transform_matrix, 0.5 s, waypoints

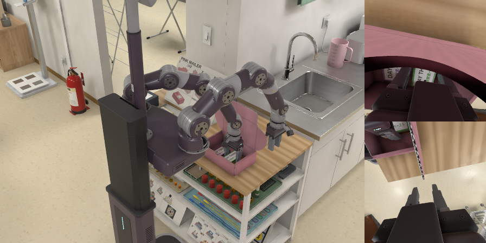R 511 -286 172, 1 0 -100, 100 -3 1, 36. L 445 -89 27, 0 0 -100, -2 -100 0, 70. Base. Camera -870 -1142 1393, 56 61 -57, 73 -68 -1
right matrix: 0.026 1.000 0.013 0.511 1.000 -0.026 0.005 -0.286 0.005 0.012 -1.000 0.172; gripper: 0.036
left matrix: 1.000 -0.024 0.003 0.445 -0.024 -1.000 0.003 -0.089 0.003 -0.003 -1.000 0.027; gripper: 0.070
base: 0.000 0.000 0.000

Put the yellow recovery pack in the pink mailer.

right matrix: 0.026 1.000 0.013 0.511 1.000 -0.026 0.003 -0.286 0.004 0.013 -1.000 0.173
left matrix: 0.995 0.103 0.001 0.451 0.103 -0.995 0.007 -0.054 0.002 -0.007 -1.000 0.107
base: 0.000 0.001 0.000
